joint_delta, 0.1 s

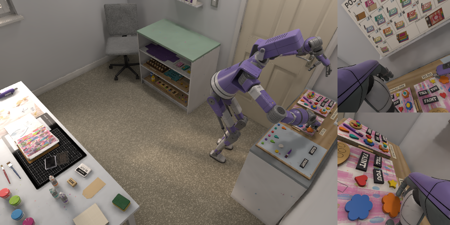R joints 102 33 -94 82 74 -37 6, 593 -45 46, 2 1 -100, 67 75 2, 37, tips 15 11 111, 15 80 111, 6 45 64, -10 42 57. L joints 117 44 -46 118 71 -114 60, 476 162 399, 0 0 -100, -100 0 0, 96, tips 15 12 123, 21 -106 124, 4 -106 125, -13 -107 122. Torso joints 398. Base. Camera 321 -1618 1440, -37 59 -72, 84 54 1

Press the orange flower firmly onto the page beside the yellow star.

R496500498497501497496497t501502498i500500500m500498508r500499505 B500500500
